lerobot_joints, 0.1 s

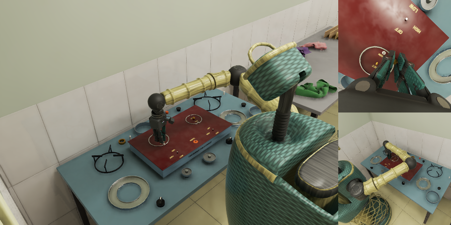R joints 94 23 87 105 -86 -88 -120, 659 82 140, -1 0 -100, -38 93 0, 11. Torso joints 604. Base. Camera -328 695 1080, 68 -47 -56, -60 -80 -6
{"j1.pos": 94.5, "j2.pos": 22.7, "j3.pos": 87.0, "j4.pos": 105.3, "j5.pos": -85.8, "j6.pos": -87.7, "j7.pos": -119.9, "grip.pos": 9, "t1.pos": 604.2, "forward.pos": 0.0, "left.pos": 0.0, "turn_left.pos": 0.0}

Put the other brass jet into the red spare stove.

{"j1.pos": 94.1, "j2.pos": 23.6, "j3.pos": 87.5, "j4.pos": 101.1, "j5.pos": -86.7, "j6.pos": -88.4, "j7.pos": -139.6, "grip.pos": 6, "t1.pos": 605.2, "forward.pos": 0.0, "left.pos": 0.0, "turn_left.pos": 0.0}
